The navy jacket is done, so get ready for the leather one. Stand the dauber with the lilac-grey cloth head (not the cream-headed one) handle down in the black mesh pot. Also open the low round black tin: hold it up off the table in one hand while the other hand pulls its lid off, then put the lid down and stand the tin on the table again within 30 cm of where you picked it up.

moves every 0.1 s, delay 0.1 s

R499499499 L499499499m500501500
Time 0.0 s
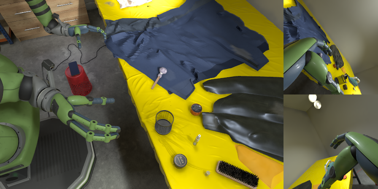C557 R479613310595533502517457411118t515472641i523610644m506610644e365556277 L439665440561506421421493439118t515527641i523390644m506390644e354574475

L505501499503501500500t500495502i500506500m500506500
L513503498509504500500t500489502i500512500m500512500
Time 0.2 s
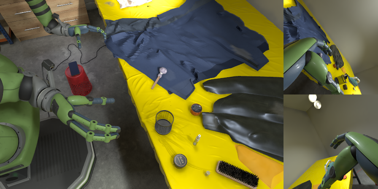C557 R479613310595533502517457411118t515472641i523610644m506610644e365556277 L439665440561506421421493439118t515528641i523390644m506390644e354574475

L523506498514507500500t500489502i500512500m500512500
L530508497519508500500t500491503i500512500m500512500
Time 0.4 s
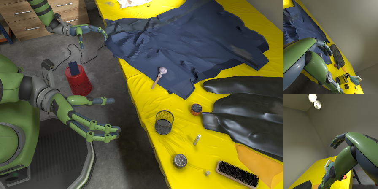C557 R479613310594533502517457411118t515472641i523610644m506610644e365556277 L440665440560509420420495440112t515523643i523396644m506396644e355574475

L533510496521509500500t500491500i500512500m500512500
L535510495522509500500t500491500i500512500m500512500
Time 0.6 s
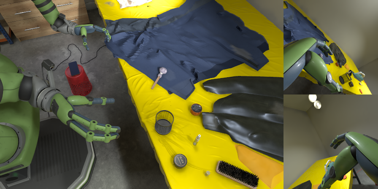C557 R479613310594533502517457411118t515472641i523610644m506610644e365556277 L447668439555520419417503445095t515516645i523405644m506405644e357575474

L535510495522510500500t500494498i500512500m500512500
L535510495522510500500t500494500i500512500m500512500
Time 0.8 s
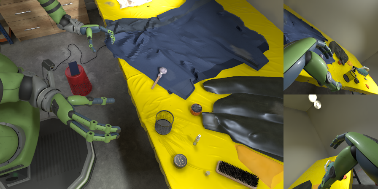C557 R479613310594533502517457411118t515472641i523610644m506610644e365556277 L451670438551528419414508449083t515509644i523412644m506412644e360575473

L535510495522510501500t500493499i500512500m500512500
L535510495522509500500t500491499i500512500m500512500
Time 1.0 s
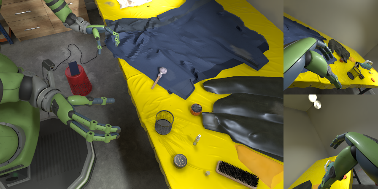C557 R479613310594533502517457411118t515472641i523610644m506610644e365556277 L459673437544541420411516458072t515508645i523421644m506421644e363576471

L535510495522509500500t500493501i500512500m500512500
L535510494522509500500t500490501i500505500m500505500
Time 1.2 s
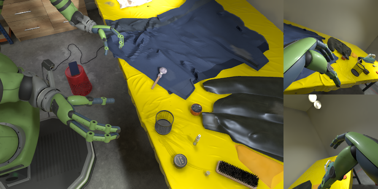C557 R479613310594533502517457411118t515472641i523610644m506610644e365556277 L465676437540552424408521466059t515503644i523429644m506428644e367576470

L535510494522509500500t500488502i500504500m500504500
L535511493522509500500t500488501
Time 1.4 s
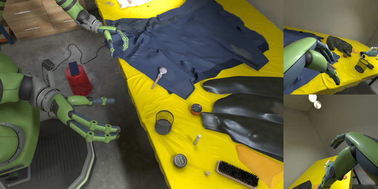C557 R479613310594533502517457411118t515472641i523610644m506610644e365556277 L471678436535561429406525475049t515497645i523433644m506433644e370577468

L535511493523509500500t500497501i500501500m500501500
L535511493523510500500t500491501i499507498m500504499e525506481
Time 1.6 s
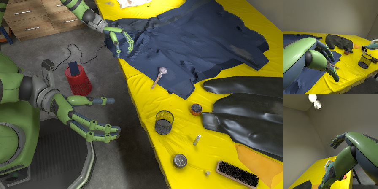C557 R479613310594533502517457411118t515472641i523610644m506610644e365556277 L475680435532568434406527481042t515491646i523434644m506434644e374578466

L535511493522510500500t500498500i500501500m500501500
L535511493522510500500t500497500i500499500
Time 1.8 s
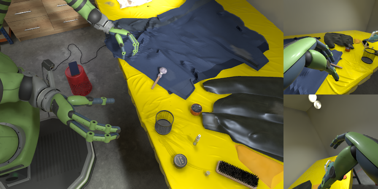C557 R479613310594533502517457411118t515472641i523610644m506610644e365556277 L482683435529577443405529491039t515489647i523435644m506435644e378579463

L535511492522509500500t500497500i501500500m500500499
L534511492522509500500t500484501i499509497m500504498
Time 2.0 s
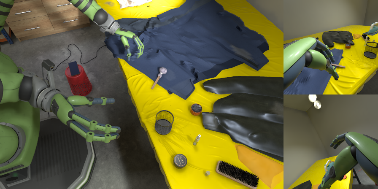C557 R479613310594533502517457411118t515472641i523610644m506610644e365556277 L489686434524585454404529503036t515486647i523435644m506435644e383581459

L534512493522509500500t500498500i500499500m500499500
L534512493522509500500i500496501
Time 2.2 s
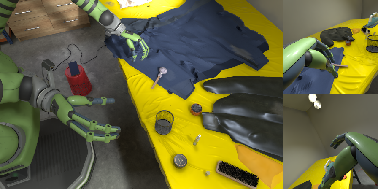C557 R479613310594533502517457411118t515472641i523610644m506610644e365556277 L495689433522591464405528513023t515478647i523441642m506438642e388583456

L535512492522510500500
L535512491522510499500
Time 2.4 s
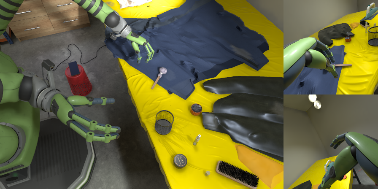C557 R479613310594533502517457411118t515472641i523610644m506610644e365556277 L501692432520595475406525522032t515482647i523436643m506435643e392585451

L534512491522510499500
L534513492522509500500
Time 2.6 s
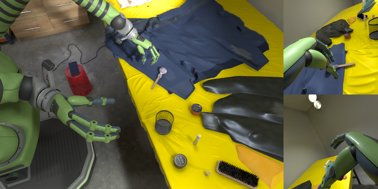C557 R479613310594533502517457411118t515472641i523610644m506610644e365556277 L506693431519597484407523529033t515483647i523435644m506435643e398588445

L533513492522509500500
L533513492522509500500
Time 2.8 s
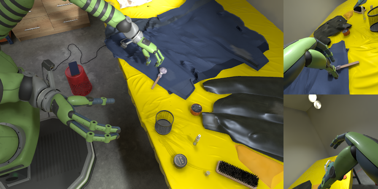C557 R479613310594533502517457411118t515472641i523610644m506610644e365556277 L512696431518598496409519537034t515483647i523435644m506435643e403591438

L528512493519508499500
L522509494515507499500
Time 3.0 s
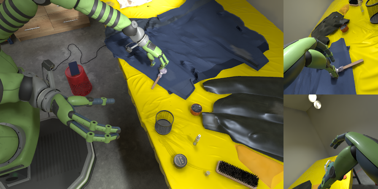C557 R479613309594533502517457411118t515472641i523610644m506610644e364556277 L519699430518598510412512546034t515483647i523435644m506435643e407596429

L513505497510504499500
R498499501
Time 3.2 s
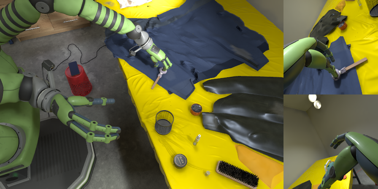C557 R479613309594533502517457411118t515472641i523610644m506610644e364556277 L523701429519597516413509549034t515483647i523435644m506435643e411600423

L501500500502501500500
hold
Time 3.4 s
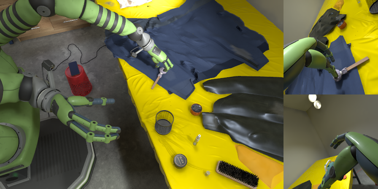C557 R479613309594533502517457411118t515472641i523610644m506610644e364556277 L524701429520596520414507551034t515483647i523435644m506435643e412601420

hold
L499501500
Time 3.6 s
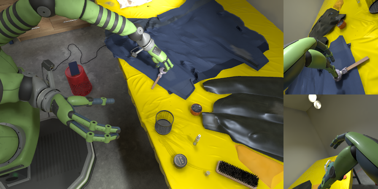C557 R479613310594533502517457411118t515472641i523610644m506610644e364556277 L524701429519596521415506552034t515483647i523435644m506435643e412602420

L499509502t500498500i500501500
L499520504t500494500i500503499m500501499
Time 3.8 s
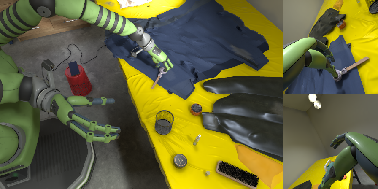C557 R479613310594533502517457411118t515472641i523610644m506610644e364556277 L524702429520596521415506552034t515483647i523435644m506435643e412602420

L499527505t500499500i500501500m500500501
L499528505500501500500t500501500m500501501
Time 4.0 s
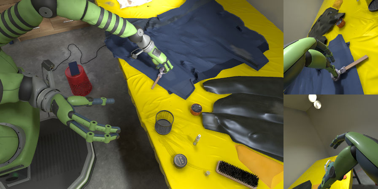C557 R479613310594533502517457411118t515472641i523610644m506610644e365556277 L524706430519596521414506551029t515480647i523437643m506435643e413603421

L499524503
L499520503
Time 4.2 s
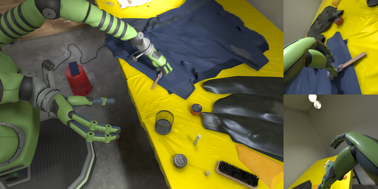C557 R479613310594533503517457411118t515472641i523610644m506610644e365556277 L524711431519596521415506552031t515482647i523436643m506435644e414606423

L499518502
L499516502
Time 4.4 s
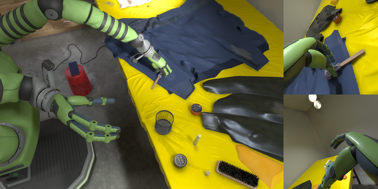C557 R479613310594533503517457411118t515472641i523610644m506610644e364556277 L525713431520596520415506552031t515482647i523436644m506436644e415608424

L500510500
hold
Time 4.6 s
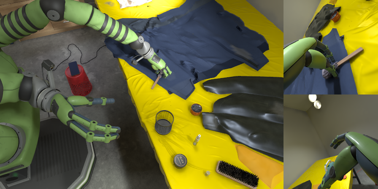C557 R479613310594533502517457411118t515472641i523610644m506610644e364556277 L524717431519596520415506552031t515482647i523436644m506436644e416610425

hold
Lt500498500i500502501m500504500
Lt500495500i500504501m500506500
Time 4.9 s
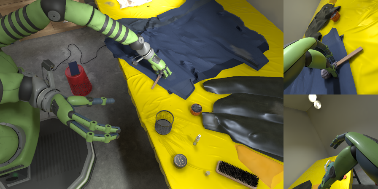C557 R479613310594533502517457411118t515472641i523610644m506610644e364556277 L525718431520596520415506552032t515483647i523436644m506436644e416611426

Li500505500
Lt500495500i500506500m500506500
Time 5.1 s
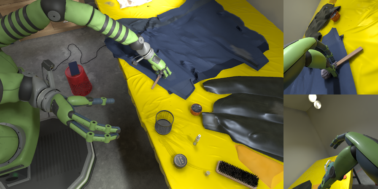C557 R479613310594533502517457411118t515472641i523610644m506610644e365556277 L525718431520596520415506552028t515482647i523438644m506439644e416611426

Lt500495500i500506500m500506500
Lt500495500i500506500m500506500
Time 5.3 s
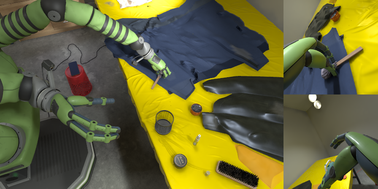C557 R479613310594533502517457411118t515472641i523610644m506610644e365556277 L525718431520596520415506552022t515479647i523441644m506442644e416611426

Lt500495500i500506500m500506500
Lt500495500i500506500m500506500
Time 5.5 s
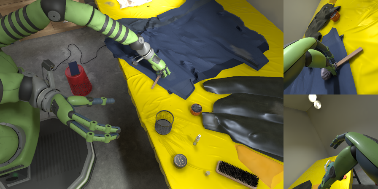C557 R479613310594533502517457411118t515472641i523610644m506610644e365556277 L525718431520596520415506552016t515476647i523445644m506446644e416611426

Lt500501500i500503499m500501499
Lt500495500i499504498m500502498
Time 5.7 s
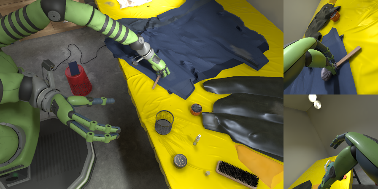C557 R479613310594533502517457411118t515472641i523610644m506610644e365556277 L525718431520596520415506552013t515476647i523447645m506448645e416611426

Lt501491500i499506497m500504498
Lt501487500i499507497m500505498
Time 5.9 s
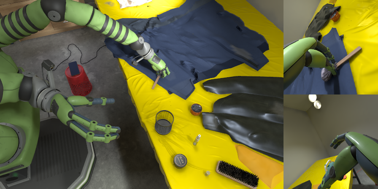C557 R479613310594533502517457411118t515472641i523610644m506610644e364556277 L525718431520596520415506552013t515476646i523449644m506449644e416611426

hold
hold
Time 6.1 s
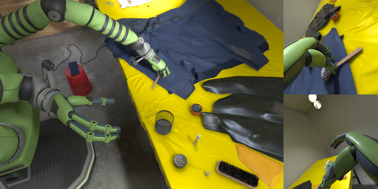C557 R479613310594533502517457411118t515472641i523610644m506610644e364556277 L525718431520596520415506552011t515475646i523449644m506449644e416611426

hold
hold
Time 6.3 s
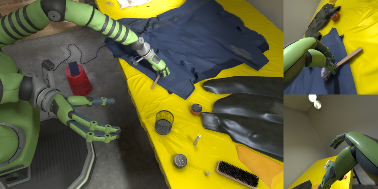C557 R479613310594533502517457411118t515472641i523610644m506610644e364556277 L525718431520596520415506552010t514475647i524449644m506449644e416611426

L498498501
hold
hold
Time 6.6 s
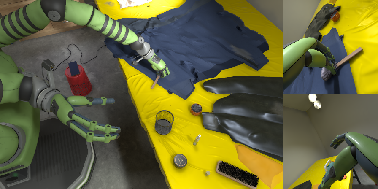C557 R479613310594533502517457411118t515472641i523610644m506610644e364556277 L525718431520596520415506552010t514475647i524449644m506449644e416611426

hold
L496485499500502497500
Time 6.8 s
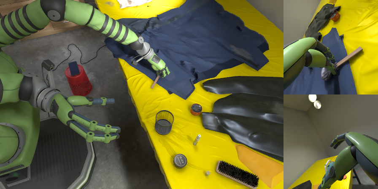C557 R479613310594533502517457411118t515472641i523610644m506610644e364556277 L524718431520596520415506552010t514475647i524449644m506449644e416611426

L492470497501505494500e485476525
L490456492502508491500e477468540
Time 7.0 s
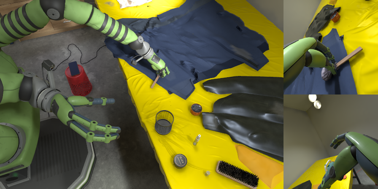C557 R479613310594533502517457411118t515472641i523610644m506610644e364556277 L524717431520596520415507553010t514475647i524449644m506449644e416610427

L491452486502511489500e473471549
L494455480502512488500e476482551
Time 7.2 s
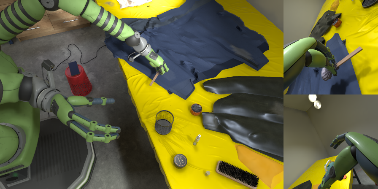C557 R479613310594533503517457411118t515472641i523610644m506610644e364556277 L523708429528594520419511558010t514475647i524449644m506449644e412604433

L497462477502512488500e480497554
L499468474502512488500e485512556
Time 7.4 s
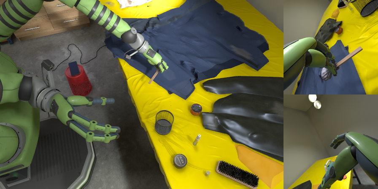C557 R479613310595533503517457411118t515472641i523610644m506610644e364556277 L522700426536591519425516564010t514475647i524449644m506449644e407600443

L501468473502512487500
L501467471502513486500
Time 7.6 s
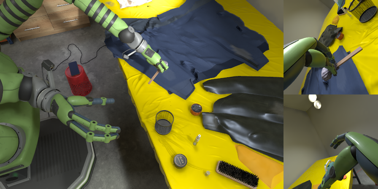C557 R479613310594533503517457411118t515472641i523610644m506610644e364556277 L523695421544588518431521569010t514475647i524449644m506449644e404601452

L502465469503514485500
L503463466503515484500
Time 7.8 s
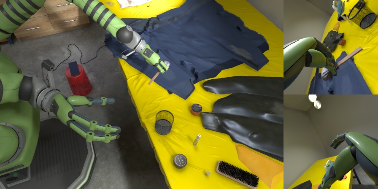C557 R479613310594533503517457411118t515472641i523610644m506610644e364556277 L524689416552584516438525574010t514475647i524449644m506449644e402605462

L503464463503516483500
L502467463503517483500
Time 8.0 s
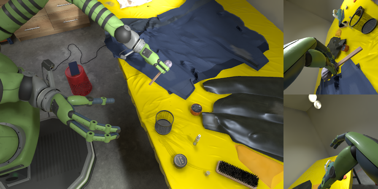C557 R479613310594533503517457411118t515472641i523610644m506610644e364556277 L524684411559580513445528579010t514475647i524449644m506449644e401610467

L502472464503517483500
L502475465503517483500
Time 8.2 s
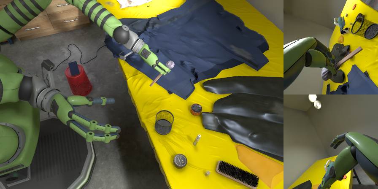C557 R479613310594533503517457411118t515472641i523610644m506610644e364556277 L526676403570571507459532586010t514475647i524449644m506449644e401614471

L502480465503516483500
L502483465503516482500
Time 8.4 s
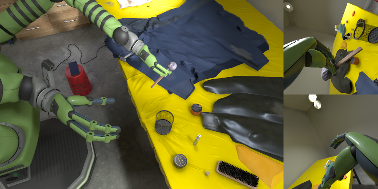C557 R479613310594533503517457411118t515472641i523610644m506610644e365556277 L527672396577564501471533590010t514475647i524449644m506449644e402619473

L502487466503516482500
L502490467503516483500
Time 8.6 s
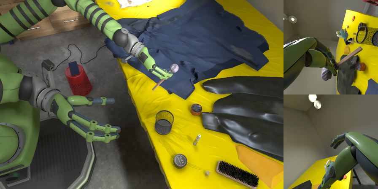C557 R479613310594533503517457411118t515472641i523610644m506610644e365556277 L527669390583555494484534593010t514475647i524449644m506449644e404625474

L502493467503516483500e512530493
L502495467503517483500e512523489
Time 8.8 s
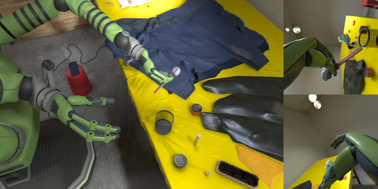C557 R479613310594533502517457411118t515472641i523610644m506610644e364556277 L528667384587547487496533594010t514475647i524449644m506449644e406631474

L502498467503517483500e513519485
L502500468503517482500e514513481
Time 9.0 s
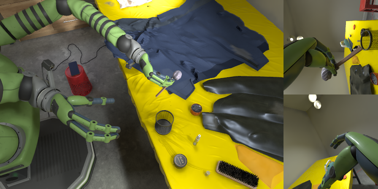C557 R479613310594533502517457411118t515472641i523610644m506610644e365555277 L529666377590538479509531595010t514475647i524449644m506449644e408635472

L502502468503516483500e515509477
L502503468503516483500e515509475
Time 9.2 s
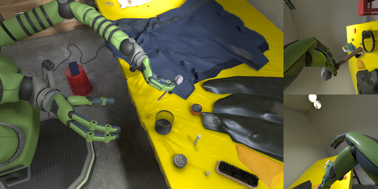C557 R479613310594533502517457411118t515472641i523610644m506610644e365556277 L529666371591529470522528593010t514475647i524449644m506449644e410638469

L503503468503516483500e516506470
L503503469503516483500e515505468
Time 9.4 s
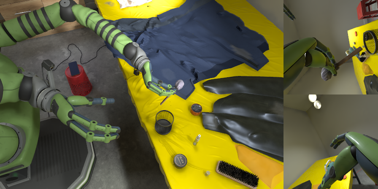C557 R479613310594533502517457411118t515472641i523610644m506610644e364556277 L530666365590520462534523591010t514475647i524449644m506449644e412639465

L503502474503513485500e515502468
L502502479502510489500
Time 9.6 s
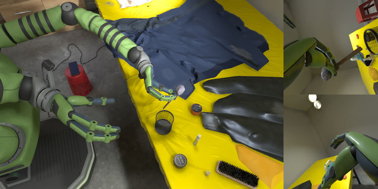C557 R479613310594533502517457411118t515472641i523610644m506610644e364556277 L531666359588512453544518588010t514475647i524449644m506449644e415640459

L501500487501506493500
hold
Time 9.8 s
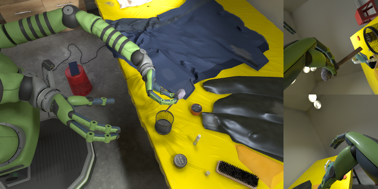C557 R479613310594533502517457411118t515472641i523610644m506610644e364556277 L531666356586508449549514586010t514475647i524449644m506449644e417641454

hold
hold
